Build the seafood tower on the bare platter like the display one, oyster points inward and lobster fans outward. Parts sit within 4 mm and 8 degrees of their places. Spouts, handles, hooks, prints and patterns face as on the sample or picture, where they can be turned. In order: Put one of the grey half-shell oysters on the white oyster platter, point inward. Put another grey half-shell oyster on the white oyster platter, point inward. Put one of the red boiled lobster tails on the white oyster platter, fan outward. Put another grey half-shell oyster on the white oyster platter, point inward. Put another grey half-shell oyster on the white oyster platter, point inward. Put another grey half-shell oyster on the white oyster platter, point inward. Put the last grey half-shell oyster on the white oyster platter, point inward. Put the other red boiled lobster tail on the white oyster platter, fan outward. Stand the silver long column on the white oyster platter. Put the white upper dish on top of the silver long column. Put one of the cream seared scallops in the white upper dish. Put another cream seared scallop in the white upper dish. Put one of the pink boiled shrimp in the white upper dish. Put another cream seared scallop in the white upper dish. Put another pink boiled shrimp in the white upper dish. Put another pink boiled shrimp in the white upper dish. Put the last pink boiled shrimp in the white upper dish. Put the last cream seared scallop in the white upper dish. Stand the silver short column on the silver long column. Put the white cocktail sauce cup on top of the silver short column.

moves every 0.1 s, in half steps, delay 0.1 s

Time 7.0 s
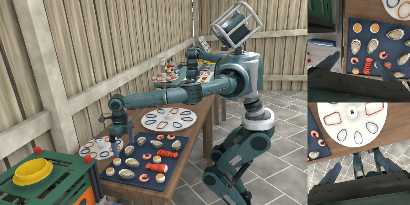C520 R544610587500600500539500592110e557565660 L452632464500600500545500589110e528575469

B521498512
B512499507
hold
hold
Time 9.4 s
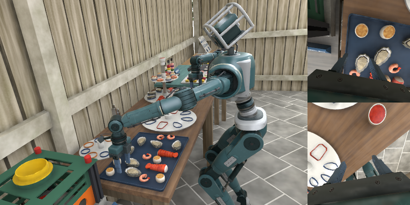C520 R565635662500600500581500559078e620584710 L450654464500600500543500590063e523581470

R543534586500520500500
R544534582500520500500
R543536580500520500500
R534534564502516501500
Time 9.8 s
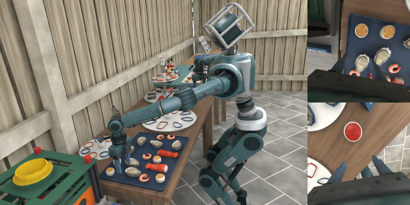C520 R577644683500600499590501544078e650583704 L450654464500600500543500590063e523581470

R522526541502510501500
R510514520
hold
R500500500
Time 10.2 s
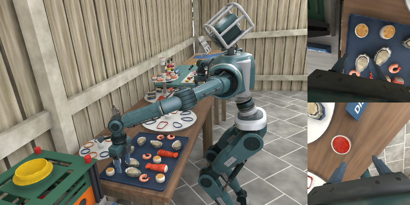C520 R580648689500600500592500540078e654582701 L450654464500600500543500590063e523581470

hold
L504500501500502500497
L519500500
L535500501500504500500
R500500500 L542502501500506500500
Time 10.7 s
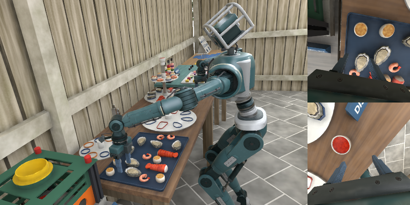C520 R580648689500600500591500540078e654582701 L453654464500600500544500590060e527581466

L539502503
L525500502500502500500
L511500499
hold
